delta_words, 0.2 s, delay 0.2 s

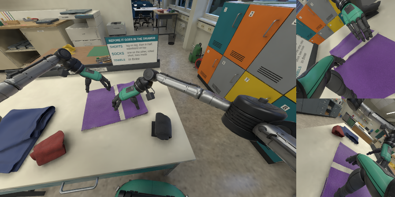R -120 412 320, -17 99 -3, -98 -17 -14, 96, tips 16 -12 123, 21 105 124, 4 107 125, -13 107 121, -28 105 102. L -304 389 441, -11 99 -4, -95 -12 -28, 96, tips 15 12 123, 21 -106 124, 5 -106 125, -13 -107 122, -28 -105 102. Base. Head 6 36. Camera 1232, -1 73 68, 100 2 0

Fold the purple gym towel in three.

R left 28 down 2 near 10 ccw 1t500500500i500501500m500500500r500500500l500499500 L left 10 up 5 away 3 tipright 1t500500500i500500500m500500500l501500500 B500500500 E499500
